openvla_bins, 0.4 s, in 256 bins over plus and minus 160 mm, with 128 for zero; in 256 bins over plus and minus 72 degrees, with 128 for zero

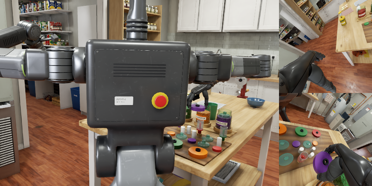R 318 74 1250, -4 98 22, -100 -3 -6, 73, tips 15 2 125, 24 90 125, 6 90 125, -10 42 56, -22 42 51. L -430 -86 1072, -3 98 22, -12 21 -97, 96, tips 15 12 123, 21 -106 124, 4 -106 125, -13 -107 122, -28 -104 102. Base. Camera 480, 3 -98 -21

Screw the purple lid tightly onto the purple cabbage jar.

210 115 132 128 138 130 154 128 128 128 128 128 128 128 128 128 128 128 128 128 128 128 128 128 128 128 128 128 255 128 128 128 128 128 128 128 128 128 128 128 128 128 128 128 128 128 128
